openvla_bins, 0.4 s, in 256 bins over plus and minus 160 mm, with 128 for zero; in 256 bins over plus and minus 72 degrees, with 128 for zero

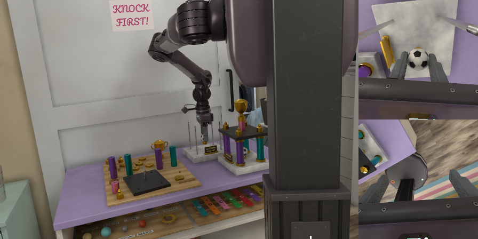R 504 -151 1087, 9 97 20, 99 -7 -14, 110. L 121 86 1339, 9 98 20, -13 -19 97, 36. Base. Camera 459, -9 -97 -21

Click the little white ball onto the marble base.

128 128 128 128 128 128 255 128 131 128 128 128 128 46 128 128 128
